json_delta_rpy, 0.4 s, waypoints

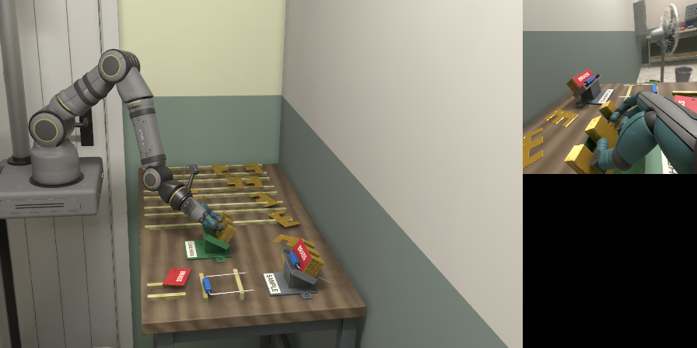R 504 -288 919, 82 0 -57, 0 -100 0, 18, tips 14 18 91, 14 60 92, 5 36 62. Base. Camera 321 -1751 1626, 17 92 -36, 98 -17 3

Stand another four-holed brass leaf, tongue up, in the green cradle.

{"arm": {"position": {"x": -12.9, "y": 1.3, "z": 12.9}, "rotation": {"roll": -0.3, "pitch": 0.3, "yaw": 0.0}, "grip": 0.41, "thumb": {"thumb_x": -1.0, "thumb_y": -10.0, "thumb_z": 1.0}, "index": {"index_x": -1.0, "index_y": 11.0, "index_z": 1.0}, "middle": {"middle_x": 0.0, "middle_y": 0.2, "middle_z": -0.2}}, "base": {"forward": 0.1, "left": 0.1, "turn_left": 0.0}}
